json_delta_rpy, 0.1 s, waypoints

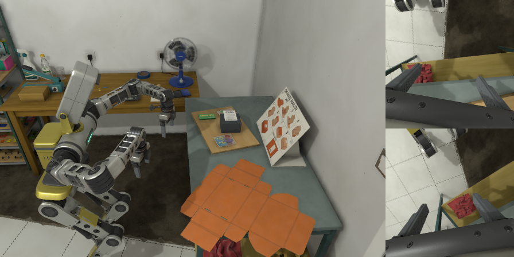R 369 -103 142, 2 5 -100, 30 95 5, 90. L 468 207 142, -2 -5 -100, 30 95 -6, 110. Base. Camera 599 -1147 1131, 1 81 -59, 100 -1 0

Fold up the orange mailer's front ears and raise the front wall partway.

{"right": {"position": {"x": 0.2, "y": -1.2, "z": -0.1}, "rotation": {"roll": 0.1, "pitch": 0.0, "yaw": 0.0}}, "left": {"position": {"x": 0.1, "y": -1.2, "z": 0.0}, "rotation": {"roll": -0.2, "pitch": 0.0, "yaw": -0.1}}, "base": {"forward": 52.8, "left": -1.7, "turn_left": -3.4}}
